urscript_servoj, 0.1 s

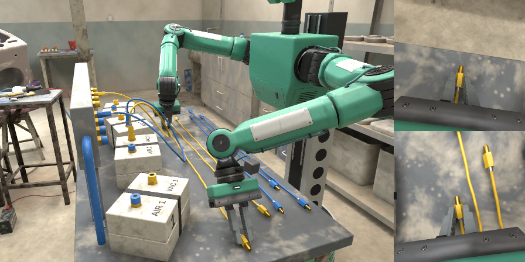R joints 104 21 -121 99 -85 82 -14, 564 -136 815, -1 -34 -94, -100 4 0, 15. L joints 98 67 -116 90 -119 85 -63, 584 618 816, 2 57 -82, 100 -3 0, 15. Torso joints 534. Base. Camera 853 1073 1270, -32 -88 -36, -94 34 -1
servoj([1.8183, 0.3617, -2.1099, 1.7260, -1.4884, 1.4346, -0.2472]) # right
rq_move(220) # right
servoj([1.7091, 1.1621, -2.0309, 1.5669, -2.0797, 1.4867, -1.0982]) # left
rq_move(220) # left
set_torso([0.534])
set_base([0.000, 0.000, 0.0000])

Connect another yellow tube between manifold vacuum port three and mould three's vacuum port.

servoj([1.8359, 0.3641, -2.1170, 1.7490, -1.4762, 1.4294, -0.2362]) # right
rq_move(254) # right
servoj([1.7232, 1.1834, -2.0302, 1.5977, -2.0839, 1.5028, -1.0965]) # left
rq_move(255) # left
set_torso([0.533])
set_base([0.000, 0.000, 0.0002])
